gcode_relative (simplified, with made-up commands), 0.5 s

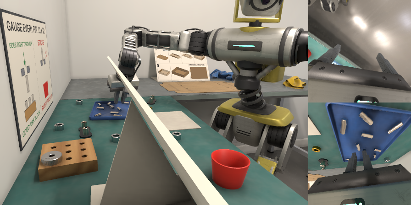R 359 -380 851, -15 -48 -86, 95 -30 0, 18. L 303 463 960, 0 0 -100, 0 100 0, 110. Base. Camera 882 324 1096, -69 -67 -28, -70 71 3

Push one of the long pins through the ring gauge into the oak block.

T1 G91 G1 X0.2 Y3.5 Z-22.7 A0.0 B0.0 C-0.5 S18.4
